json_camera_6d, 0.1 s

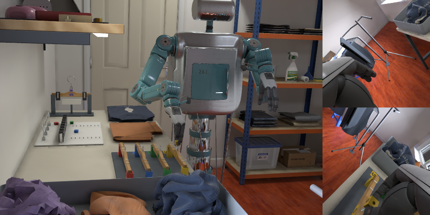R 67 134 1422, -3 98 21, 21 22 -95, 6, tips 16 33 124, 15 64 125, 7 44 65. L 436 -10 1474, -4 98 21, -15 -21 96, 96, tips 15 12 123, 21 -106 124, 4 -106 125. Base. Camera 548, 4 -98 -21
{"right": {"position": [0.067, 0.134, 1.422], "rotation": [0.977, -0.013, 0.212, 0.210, 0.217, -0.953], "gripper": 0.006, "thumb": [0.016, 0.033, 0.124], "index": [0.015, 0.064, 0.125], "middle": [0.007, 0.044, 0.065]}, "left": {"position": [0.436, -0.010, 1.474], "rotation": [-0.987, -0.006, -0.159, -0.154, -0.213, 0.965], "gripper": 0.096, "thumb": [0.015, 0.012, 0.123], "index": [0.021, -0.106, 0.124], "middle": [0.004, -0.106, 0.125]}, "base": [0.000, 0.000, 0.000]}

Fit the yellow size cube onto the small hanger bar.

{"right": {"position": [0.067, 0.135, 1.422], "rotation": [0.975, -0.012, 0.221, 0.219, 0.209, -0.953], "gripper": 0.000, "thumb": [0.016, 0.040, 0.123], "index": [0.016, 0.057, 0.123], "middle": [0.006, 0.044, 0.065]}, "left": {"position": [0.436, -0.009, 1.474], "rotation": [-0.987, -0.007, -0.159, -0.154, -0.214, 0.965], "gripper": 0.096, "thumb": [0.015, 0.012, 0.123], "index": [0.021, -0.106, 0.124], "middle": [0.004, -0.106, 0.125]}, "base": [0.000, 0.000, 0.000]}
